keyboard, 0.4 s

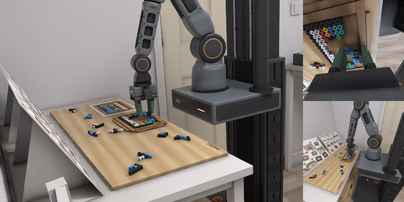R -57 379 1303, 0 100 0, 90 0 44, 39. Base. Camera 1208, -2 25 97, 100 8 0

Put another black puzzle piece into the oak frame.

> a1 f5 w1 x6
